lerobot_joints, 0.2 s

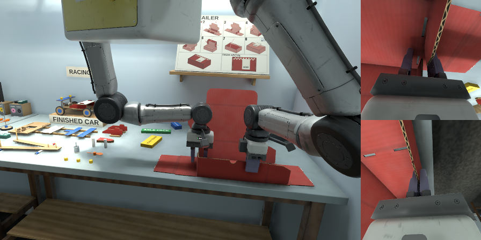R joints -2 42 -41 116 29 -82 -74, 289 -241 55, 3 3 -100, -86 -51 -3, 2. L joints 6 3 -55 93 9 -94 86, 277 -46 28, -4 -3 -100, -51 86 0, 34. Torso joints 521. Base. Camera -369 -450 395, 76 59 -28, 62 -78 4
{"right_j1.pos": -1.6, "right_j2.pos": 42.2, "right_j3.pos": -41.3, "right_j4.pos": 115.7, "right_j5.pos": 29.2, "right_j6.pos": -82.4, "right_j7.pos": -73.6, "right_grip.pos": 3, "left_j1.pos": 5.6, "left_j2.pos": 2.6, "left_j3.pos": -54.9, "left_j4.pos": 93.4, "left_j5.pos": 9.0, "left_j6.pos": -94.5, "left_j7.pos": 85.8, "left_grip.pos": 36, "t1.pos": 520.6, "forward.pos": 0.0, "left.pos": 0.0, "turn_left.pos": 0.0}

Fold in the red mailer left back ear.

{"right_j1.pos": -1.0, "right_j2.pos": 41.4, "right_j3.pos": -41.6, "right_j4.pos": 115.1, "right_j5.pos": 28.8, "right_j6.pos": -83.8, "right_j7.pos": -73.1, "right_grip.pos": 0, "left_j1.pos": 4.9, "left_j2.pos": 2.3, "left_j3.pos": -56.8, "left_j4.pos": 92.0, "left_j5.pos": 5.3, "left_j6.pos": -93.1, "left_j7.pos": 87.5, "left_grip.pos": 0, "t1.pos": 519.9, "forward.pos": 0.2, "left.pos": -0.1, "turn_left.pos": 0.0}
